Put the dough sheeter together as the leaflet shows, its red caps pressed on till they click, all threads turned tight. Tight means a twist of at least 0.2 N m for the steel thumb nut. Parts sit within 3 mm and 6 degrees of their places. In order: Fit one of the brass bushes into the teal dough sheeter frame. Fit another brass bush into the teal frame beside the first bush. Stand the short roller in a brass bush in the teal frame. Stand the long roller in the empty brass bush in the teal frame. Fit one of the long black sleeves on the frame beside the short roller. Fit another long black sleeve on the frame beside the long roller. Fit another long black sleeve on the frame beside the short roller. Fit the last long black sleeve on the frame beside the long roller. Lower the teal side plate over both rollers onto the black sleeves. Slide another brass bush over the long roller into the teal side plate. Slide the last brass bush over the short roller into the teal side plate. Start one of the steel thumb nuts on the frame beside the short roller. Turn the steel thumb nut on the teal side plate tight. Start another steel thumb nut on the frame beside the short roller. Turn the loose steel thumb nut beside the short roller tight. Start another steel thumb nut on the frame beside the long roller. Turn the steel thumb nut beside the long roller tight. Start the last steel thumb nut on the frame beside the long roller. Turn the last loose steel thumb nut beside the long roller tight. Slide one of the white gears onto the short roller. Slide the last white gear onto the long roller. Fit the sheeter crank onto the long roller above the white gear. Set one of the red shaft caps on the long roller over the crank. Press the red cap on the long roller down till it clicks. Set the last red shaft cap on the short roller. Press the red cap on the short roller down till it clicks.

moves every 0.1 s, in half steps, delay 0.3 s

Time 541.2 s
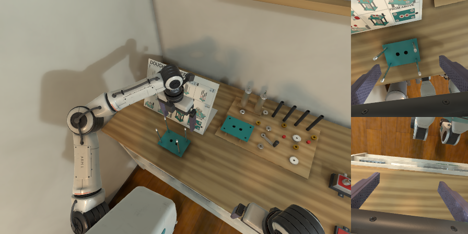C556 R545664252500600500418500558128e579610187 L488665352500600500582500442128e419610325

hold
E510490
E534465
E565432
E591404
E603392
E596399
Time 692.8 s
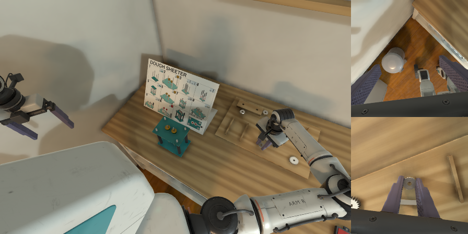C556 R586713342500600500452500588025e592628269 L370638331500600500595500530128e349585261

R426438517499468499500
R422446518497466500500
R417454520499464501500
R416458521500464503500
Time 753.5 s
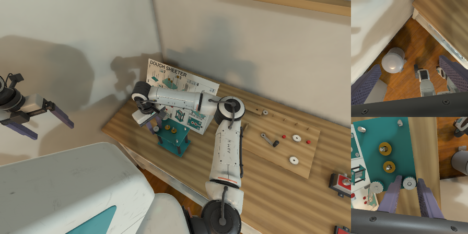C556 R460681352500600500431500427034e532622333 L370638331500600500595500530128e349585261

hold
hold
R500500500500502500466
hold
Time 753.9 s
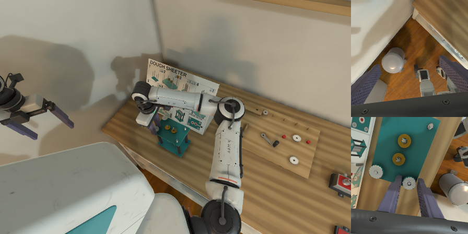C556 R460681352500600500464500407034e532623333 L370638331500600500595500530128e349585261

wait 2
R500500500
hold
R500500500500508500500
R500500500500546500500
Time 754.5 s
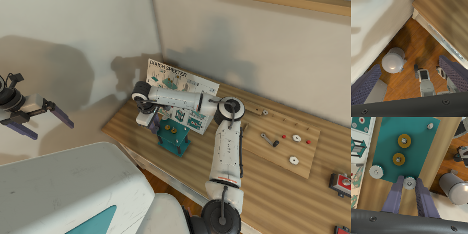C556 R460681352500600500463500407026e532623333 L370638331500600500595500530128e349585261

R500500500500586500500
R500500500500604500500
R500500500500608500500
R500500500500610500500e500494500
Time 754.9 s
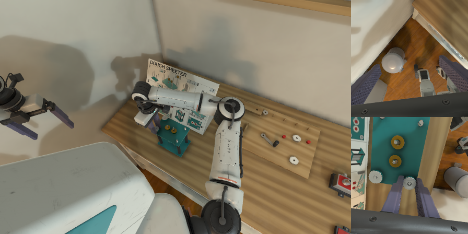C556 R460681352500600500442500419026e532623333 L370638331500600500595500530128e349585261

R500500500500610500500
R500500500500608500500
R500500500500608500500
R500500500500608500500e501490499
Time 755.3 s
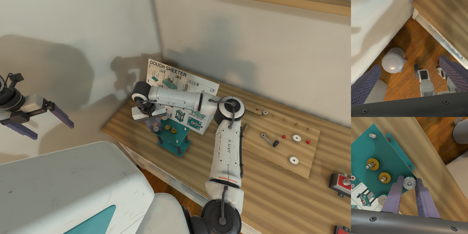C556 R460681352500600500401500489026e532622333 L370638331500600500595500530128e349585261

R500500500500608500500
R500500500500608500500
R500500500500608500500
R500500500500610500500
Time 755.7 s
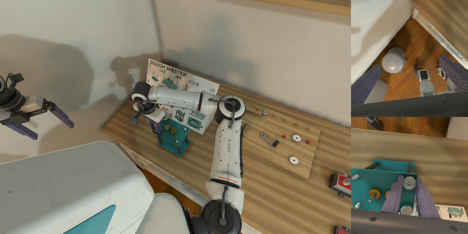C556 R460681352500600500432500573026e532621333 L370638331500600500595500530128e349585261

R500500500500610500500
R500500500500608500500e501492499
R500500500500608500500
R500500500500608500500
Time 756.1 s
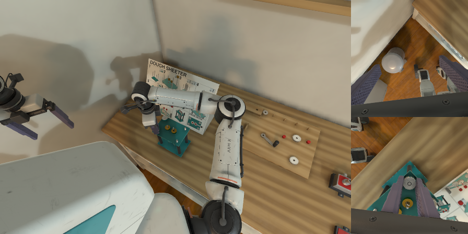C556 R460681352500600500499500600026e532620333 L370638331500600500595500530128e349585261

R500500500501608501500
R500500500501608501500
R500500500500610500500e503486497
R500500500500610500500
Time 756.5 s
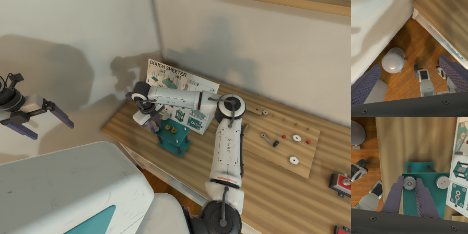C556 R460681352500600500580500560026e532619333 L370638331500600500595500530128e349585261

R500500500500608500500
R500500500499608501500
R500500500500608500500
R500500500500608500500
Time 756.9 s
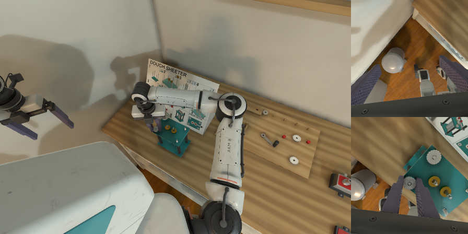C556 R460681352500600500598500481026e532617332 L370638331500600500595500530128e349585261

R500500500500608500500
R500500500500608500500
R500500500500602500500
R500500500500564500500
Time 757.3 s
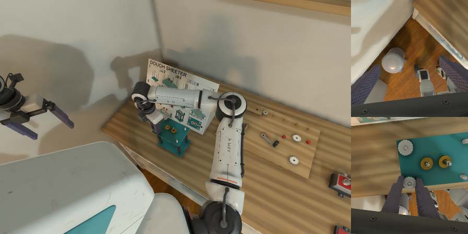C556 R460681352500600500552500415026e532616332 L370638331500600500595500530128e349585261

hold
hold
hold
R500500500500500500510
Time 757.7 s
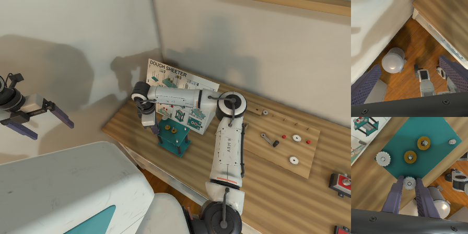C556 R460681352500600500506500400026e532615332 L370638331500600500595500530128e349585261

R500500500500500500508
hold
hold
R500500500500474500500e501494499
R500500500500430500500
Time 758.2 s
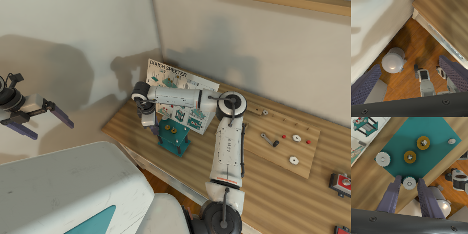C556 R460681352500600500506500400036e532615332 L370638331500600500595500530128e349585261

R500500500500402500500
R500502500500394500500
R500500500500392500500
R501500499500392500500
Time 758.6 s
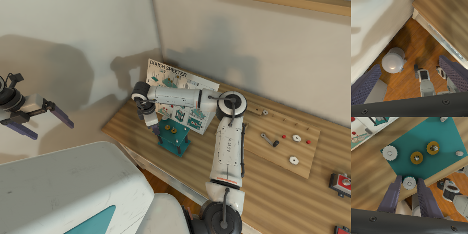C556 R460681352500600500549500413034e532615332 L370638331500600500595500530128e349585261

R500500500500392500500
R500500500500390500500
R500500500500390500500
R500500500500392500500e500502500
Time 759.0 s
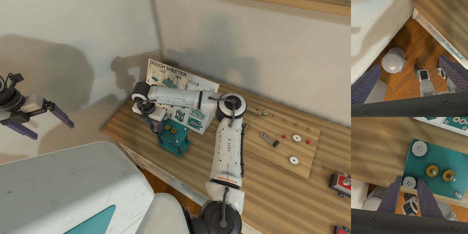C556 R460681352500600500597500477034e532618332 L370638331500600500595500530128e349585261

R500500500500392500500
R500500500500392500500
R500500500500392500500
R500500500500392500500
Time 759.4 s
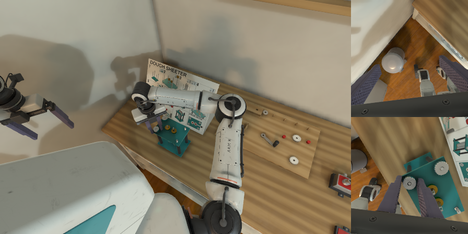C556 R460681352500600500582500558034e532619333 L370638331500600500595500530128e349585261

R500500500500392500500
R500500500500392500500e504498499
R500500500500392500500
R500500500500392500500
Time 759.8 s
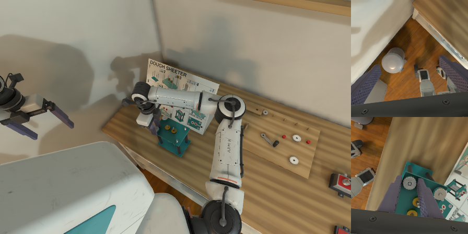C556 R460681352500600500512500599034e532620333 L370638331500600500595500530128e349585261

R500500500500392500500
R500500500500392500500
R500500500500392500500
R500500500500390500500
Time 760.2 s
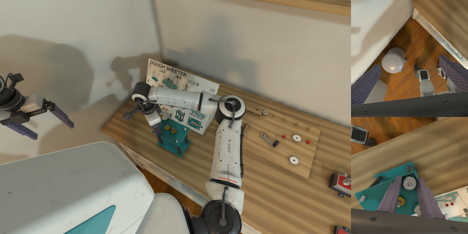C556 R460681352500600500435500576034e532621333 L370638331500600500595500530128e349585261

R500500500500390500500
R499500501501392499500
R499500501501392499500e497494500
R500500500500392500500
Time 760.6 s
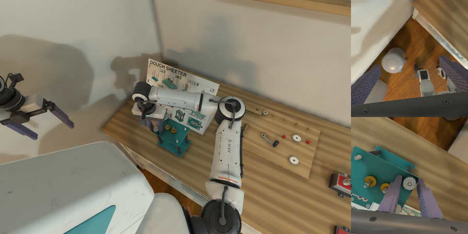C556 R460681352500600500400500502034e532622333 L370638331500600500595500530128e349585261

R501500501500392500500
R503502500500392500500
R500500500500416500500
R500500500501460499500
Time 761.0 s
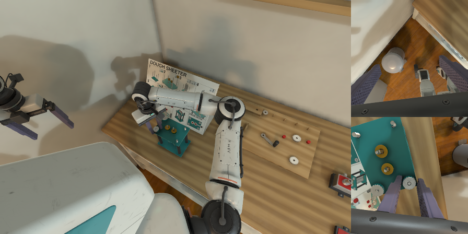C556 R460681352500600500424500435034e532622333 L370638331500600500595500530128e349585261

R499500499
hold
R500500500
R501500501500502500466
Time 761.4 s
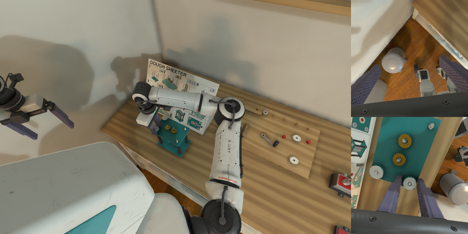C556 R460681352500600500464500407034e532623333 L370638331500600500595500530128e349585261

hold
R500500500
hold
hold
hold
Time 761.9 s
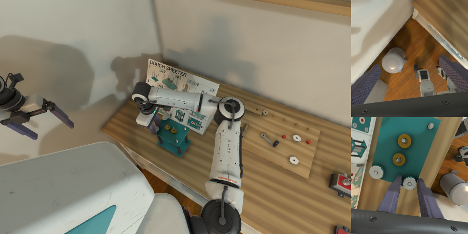C556 R460681352500600500463500407025e532623333 L370638331500600500595500530128e349585261

R500500500500524500500
R500500500500568500500
R500500500500598500500
R500500500500608500500
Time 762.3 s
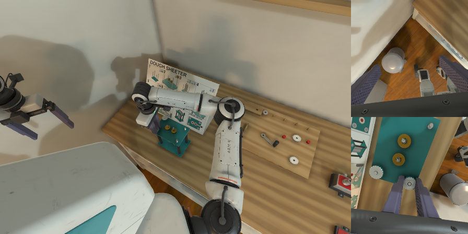C556 R460681352500600500461500408024e532623333 L370638331500600500595500530128e349585261

R500500500500608500500e500492500
R500500500500608500500
R500500500500610500500
R500500500500610500500
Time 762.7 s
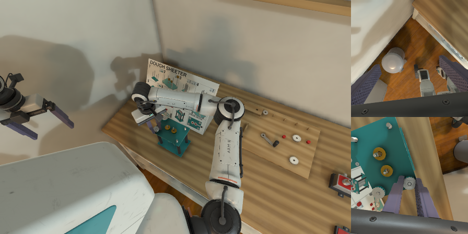C556 R460681352500600500409500458024e532623333 L370638331500600500595500530128e349585261

R500500500501608501500
R500500500501608501500e501492499
R500500500499608501500
R500500500500608503500
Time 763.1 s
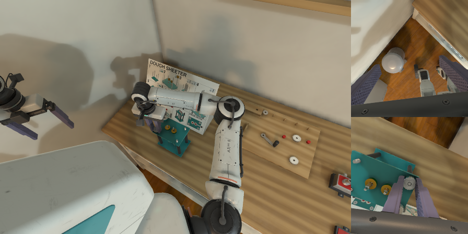C556 R460681352500600500413500549024e532622333 L370638331500600500595500530128e349585261

R500500500501608501500
R500500500500608500500
R500500500500608500500e501490499
R500500500500610500500
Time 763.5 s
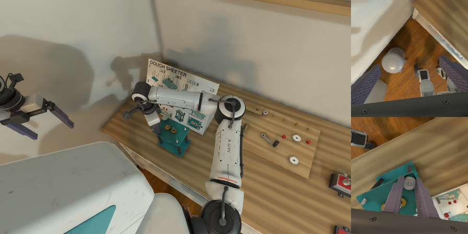C556 R460681352500600500468500595024e532621333 L370638331500600500595500530128e349585261

R500500500500610500500
R500500500500608500500
R500500500500608500500
R500500500500608500500
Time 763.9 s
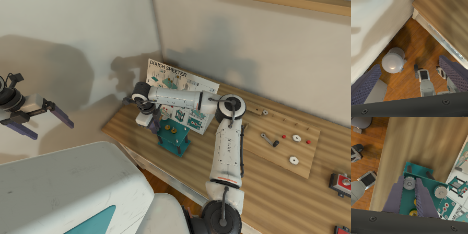C556 R460681352500600500549500587024e532619333 L370638331500600500595500530128e349585261

R500500500500608500500
R500500500500608500500e503486497
R500500500500610500500
R500500500500610500500
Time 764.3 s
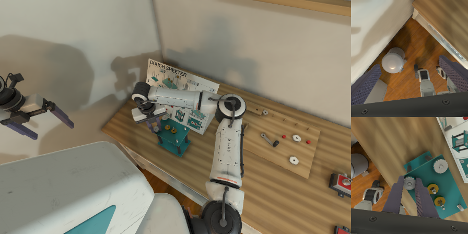C556 R460681352500600500597500523024e532619333 L370638331500600500595500530128e349585261

R500500500500608500500
R500500500500608500500
R500500500500608500500
R500500500500608500500
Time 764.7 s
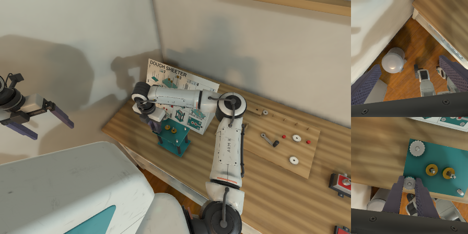C556 R460682352500600500582500443024e532617332 L370638331500600500595500530128e349585261

R500500500500584500500
R500500500500540500500
hold
hold
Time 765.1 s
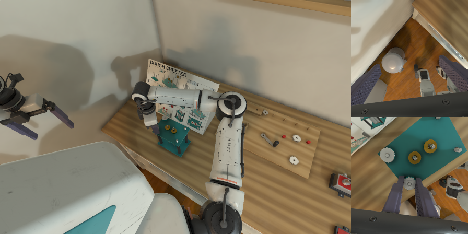C556 R460682352500600500510500400024e532615332 L370638331500600500595500530128e349585261

R500500500500500500510
hold
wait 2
R500500500500492500500
R500500500500454500500
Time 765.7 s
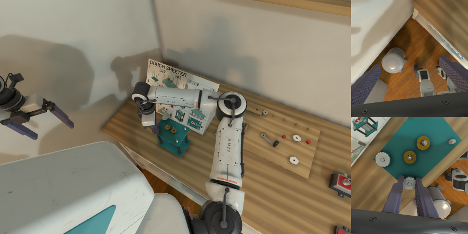C556 R460682352500600500505500400024e532615332 L370638331500600500595500530128e349585261

R500500500500416500500
R500500500500400500500e500500500
R500500500500396500500
R500500500500394500500
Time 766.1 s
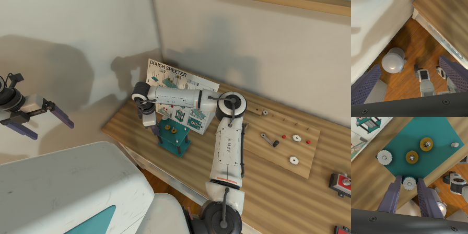C556 R460682352500600500521500402034e532616332 L370638331500600500595500530128e349585261

R500500500500396500500
R500500500500396500500
R500500500500396500500
R500500500500396500500
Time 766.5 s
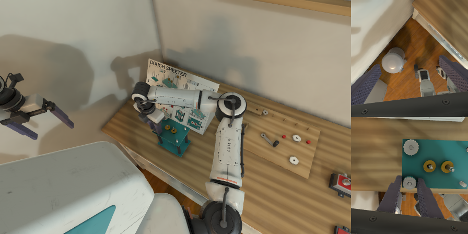C556 R460682352500600500589500455034e532617332 L370638331500600500595500530128e349585261

R500500500500396500500
R500500500500396500500
R500500500500394500500e500500500
R500500500500394500500
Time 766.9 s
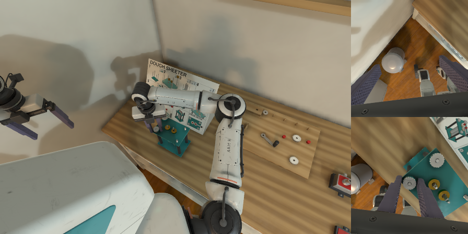C556 R460681352500600500595500533034e532619333 L370638331500600500595500530128e349585261

R500500500500396500500
R500502500500396500500
R500500500500396500500
R500500500500396500500
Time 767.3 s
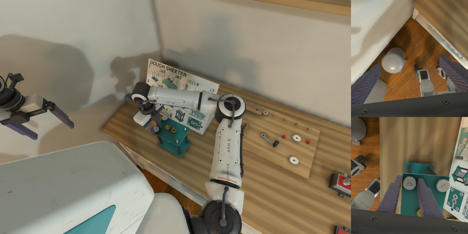C556 R460681352500600500550500586034e532619333 L370638331500600500595500530128e349585261

R500500500500396500500
R500500500500396500500
R500500500500396500500e500498500
R500500500500396500500
